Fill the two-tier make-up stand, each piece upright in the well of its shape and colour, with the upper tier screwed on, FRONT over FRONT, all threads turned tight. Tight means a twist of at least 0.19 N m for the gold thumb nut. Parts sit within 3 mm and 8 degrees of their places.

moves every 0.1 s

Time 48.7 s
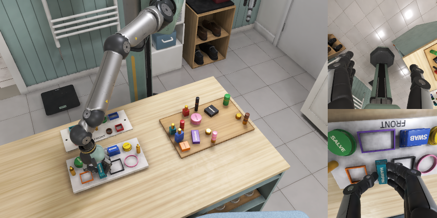C548 R434768409512599501592488538017t500482644i523517646m500517646r477517646e454672484 L608703602500600501477501403126t500576645i523426647m500426647r477426647e575619671

R499502502
R499502502
hold
R499500502
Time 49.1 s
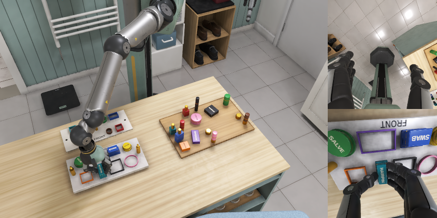C548 R434770409512599501592488538017t500482644i523517646m500517646r477517646e454673484 L609703602500600501477501403126t500576645i523426647m500426647r477426647e575619671

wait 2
Rt500510496m500494498
Rt500505498i500497499m500497499r500497499
Rt500499500i500500501m500500501r500501500
Ri500501500m500501500
Rt500499500r500501500
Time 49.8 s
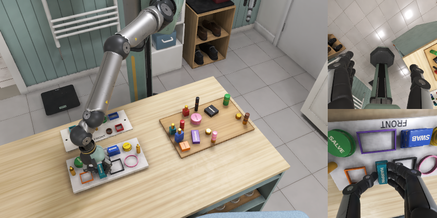C548 R434770409512599501592488538020t500481644i523518647m500519647r477519647e454673484 L608703602500600501477501403126t500576645i523426647m500426647r477426647e575619671

Rt500499500i500501499m500501499
Rt500498500i500501500m500501500r500501500
Rt500496500i500504500m500504500r500504500
Rt500497500i500503500m500503500r500503500
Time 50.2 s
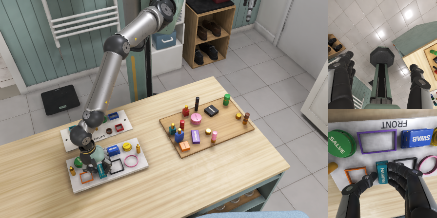C548 R433770409512599501592488538024t500478644i523521647m500521647r477521647e454673484 L608703602500600501477501403126t500576645i523426647m500426647r477426647e575619671

Ri500503500
Rt500498500
R500490501
R500477502m500501500
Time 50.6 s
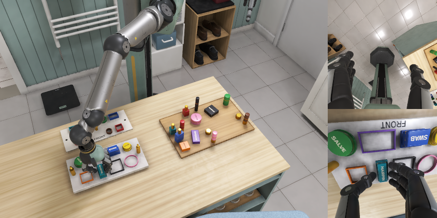C548 R434767409512599501592488538028t500476644i523522647m500522646r477522647e454672484 L608703602500600501477501403126t500576645i523426647m500426647r477426647e575619671

R505465506
R514458512500499499500r500501500
R525464520500498500500
R536479527500497501500
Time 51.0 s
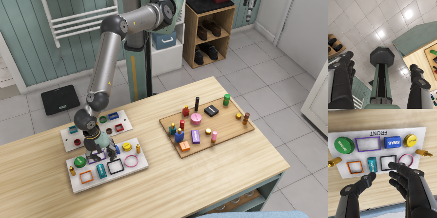C548 R442752415512599501591489539029t500476644i523522647m500523646r477523647e453656489 L608703602500600501477501403126t500576645i523426647m500426647r477426647e575619671

R542491530500497501500
R543497531500497501500
R543499531500497501500
R543499531e501482512
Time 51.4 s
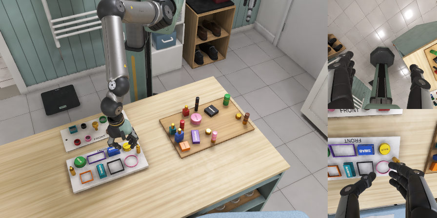C548 R461751428509600500590491543029t500476644i523522647m500523646r477523647e450643498 L608703602500600501477501403126t500576645i523426647m500426647r477426647e575619671

R542499531501498500500e502486509
R543500532501497501500
R543500530500497501500
R542499530500497501500
